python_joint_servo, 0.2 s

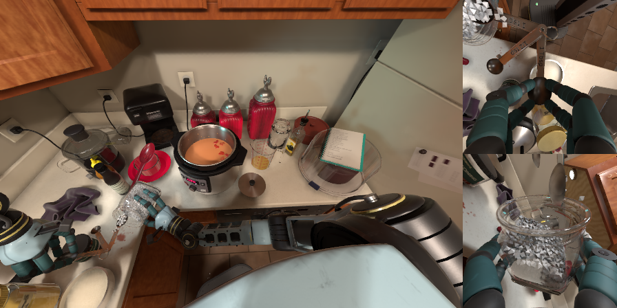R joints 18 3 -71 69 -110 -33 152, 468 170 117, 77 63 8, 16 -32 93, 104, tips 18 -59 132, 19 61 131, -19 58 132, -19 -57 131. L joints 85 79 -94 117 -89 94 -149, 359 342 204, -22 3 -98, -97 13 22, 13, tips 19 14 131, 19 -15 131, -19 -16 131, -19 15 131. Torso joints 892. Base. Head -25 49. Camera 126 -29 678, 59 -28 -76, -42 -91 0
right.servo_j([0.315, 0.052, -1.237, 1.210, -1.925, -0.571, 2.656])
right.gripper.move(0.104)
right.move_thumb(0.018, -0.059, 0.132)
right.move_index(0.019, 0.061, 0.131)
right.move_middle(-0.019, 0.058, 0.132)
right.move_ring(-0.019, -0.057, 0.131)
left.servo_j([1.490, 1.375, -1.642, 2.050, -1.547, 1.633, -2.598])
left.gripper.move(0.013)
left.move_thumb(0.019, 0.014, 0.131)
left.move_index(0.019, -0.015, 0.131)
left.move_middle(-0.019, -0.016, 0.131)
left.move_ring(-0.019, 0.015, 0.131)
torso.move(0.892)
base.move(0.000, 0.000, 0.000)
head.move(-0.433, 0.859)

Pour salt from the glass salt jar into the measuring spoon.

right.servo_j([0.285, 0.097, -1.219, 1.279, -1.883, -0.531, 2.663])
right.gripper.move(0.089)
right.move_thumb(0.018, -0.033, 0.136)
right.move_index(0.019, 0.009, 0.128)
right.move_middle(-0.019, 0.009, 0.128)
right.move_ring(-0.019, -0.008, 0.127)
left.servo_j([1.485, 1.351, -1.637, 2.079, -1.530, 1.634, -2.492])
left.gripper.move(0.000)
left.move_thumb(0.018, 0.003, 0.126)
left.move_index(0.019, 0.003, 0.123)
left.move_middle(-0.019, 0.003, 0.123)
left.move_ring(-0.019, -0.003, 0.123)
